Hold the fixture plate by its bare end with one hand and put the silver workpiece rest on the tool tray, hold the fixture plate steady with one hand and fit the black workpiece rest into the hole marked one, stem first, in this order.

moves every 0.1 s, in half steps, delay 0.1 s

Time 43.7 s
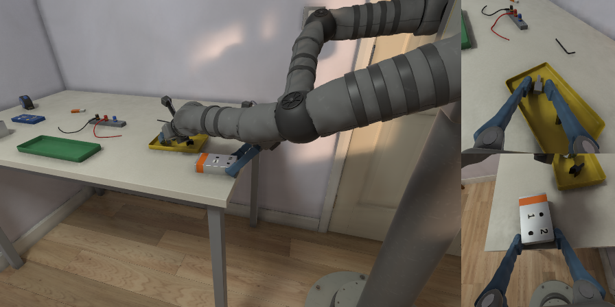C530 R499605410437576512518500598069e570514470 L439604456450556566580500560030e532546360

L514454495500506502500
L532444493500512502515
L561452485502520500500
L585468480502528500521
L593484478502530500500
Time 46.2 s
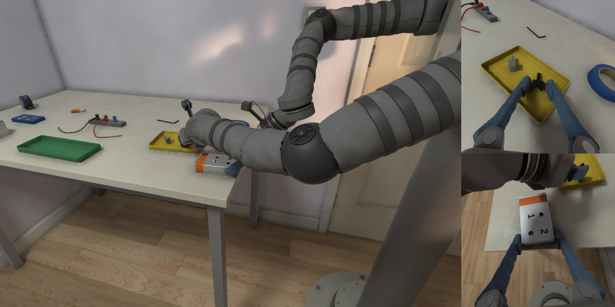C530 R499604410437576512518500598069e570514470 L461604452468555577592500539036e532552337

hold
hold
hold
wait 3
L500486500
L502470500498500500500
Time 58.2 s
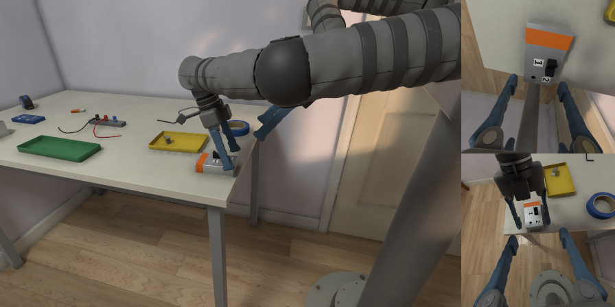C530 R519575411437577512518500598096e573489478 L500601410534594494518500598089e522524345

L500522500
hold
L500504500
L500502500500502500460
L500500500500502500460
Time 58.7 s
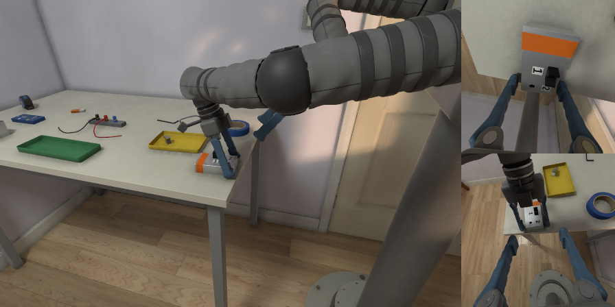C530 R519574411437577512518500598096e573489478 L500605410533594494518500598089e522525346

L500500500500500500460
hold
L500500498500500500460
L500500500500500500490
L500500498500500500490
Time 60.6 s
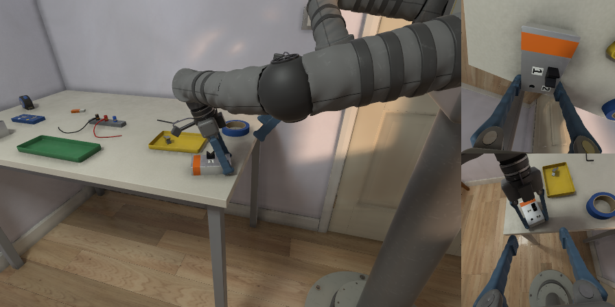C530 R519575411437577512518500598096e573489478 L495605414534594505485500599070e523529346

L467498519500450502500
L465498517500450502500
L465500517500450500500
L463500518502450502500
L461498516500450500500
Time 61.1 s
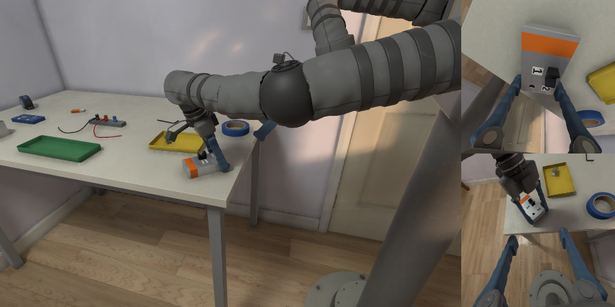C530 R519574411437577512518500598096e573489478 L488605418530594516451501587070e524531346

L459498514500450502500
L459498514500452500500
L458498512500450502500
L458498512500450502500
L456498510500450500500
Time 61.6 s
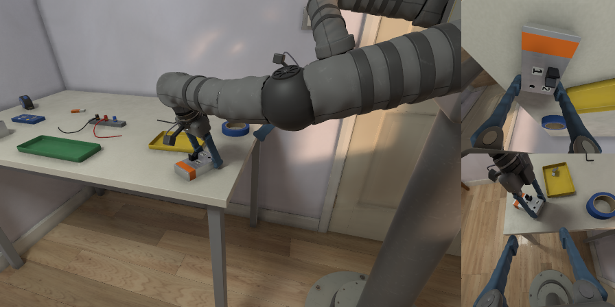C530 R519575411437577512518500598096e573489478 L480605421522594526424501565070e524533346

L454498510500452500500
L454498510502452500500
L454500508500452502500
L454498504500452502500
L454498502500450502500
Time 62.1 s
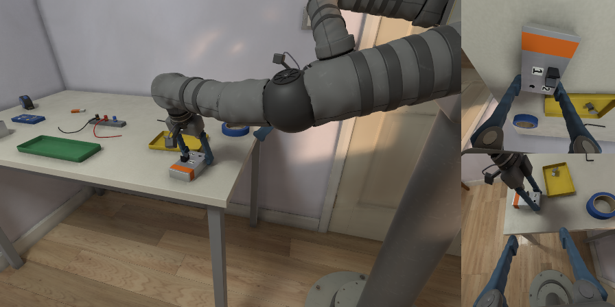C530 R519575411437577512518500598096e573489478 L470605423512594532406500534069e525534347

L452498502500450502500
L452498500500452500500
L452498500500452500500
L452498498500452500500
L454498496500452500500
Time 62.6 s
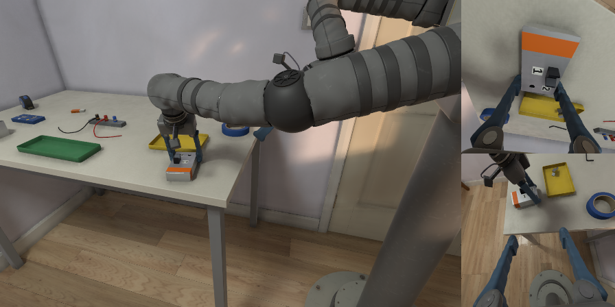C530 R519575411437577512518500598096e573489478 L461605423500594534400500499069e525534349

L456498494500452502500
L460500494500458502500
L464502494502462502500
L474502495502472502500
L482502497500480500500
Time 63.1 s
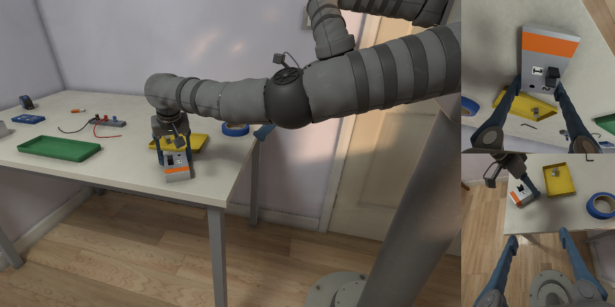C530 R519574411437577512518500598096e573489478 L452605422489594532405500469069e525534351

L488500497500488500500
L494500498500494500520
hold
hold
hold
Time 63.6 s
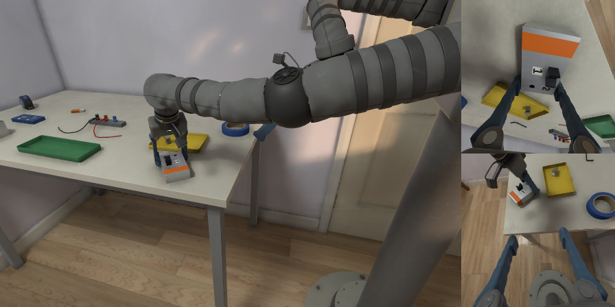C530 R519574411437577512518500598096e573489478 L450605422487594531408500462070e525534351

hold
hold
hold
hold
L500488500
L500470500500500500503
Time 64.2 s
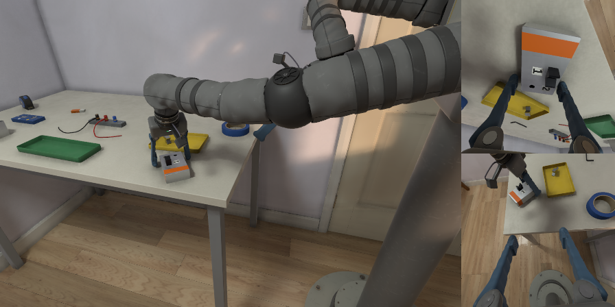C530 R519575411437577512518500598096e573489478 L450605422487594532407500462090e525534351

L500438496
L504412492500500500507e487472465
L505390484
L509382480
L509390478
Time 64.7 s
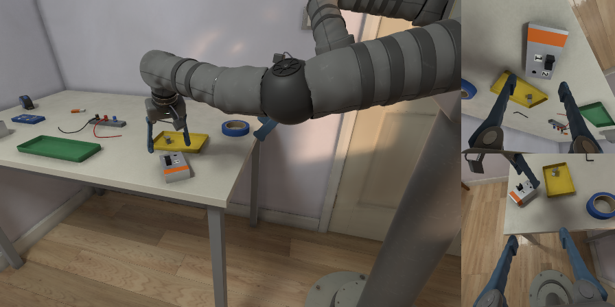C530 R519575411437577512518500598096e573489478 L451588420486594532408500462097e522528343

L509404480500502498503
L507430486
L506454490
L504476494
L502490498500500500500
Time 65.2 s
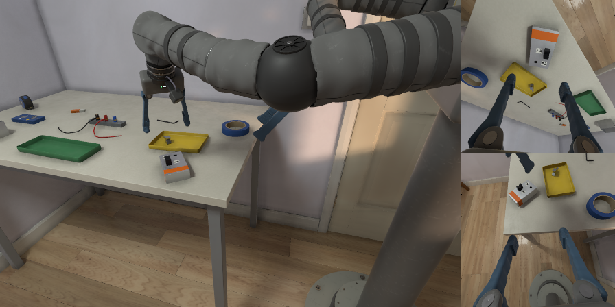C530 R519575411437577512518500598096e573489478 L452573416487594532407500463100e521521338

hold
hold
hold
hold
hold
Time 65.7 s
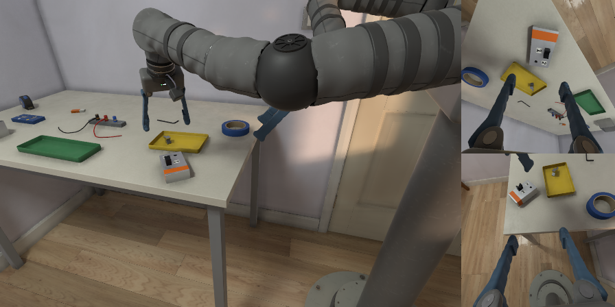C530 R519575411437577512518500598096e573489478 L453573416487594532407500462100e521521338

hold
hold
hold
hold
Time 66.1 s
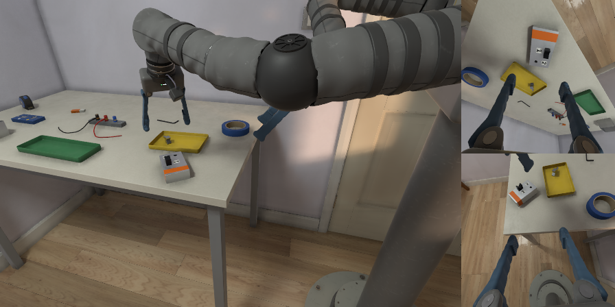C530 R519574411437577512518500598096e573489478 L453573416487594532407500462100e521521338

hold
hold
hold
hold
hold
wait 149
done
